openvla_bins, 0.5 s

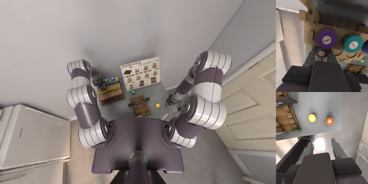R 271 108 776, 0 50 87, 94 -29 17, 62. L -359 -46 923, 0 50 87, 94 -29 17, 40. Base. Head 0 60. Camera 917, 0 -50 -87

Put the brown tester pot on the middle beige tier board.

128 128 128 128 128 128 169 128 131 134 128 128 128 93 128 128 128 128 128
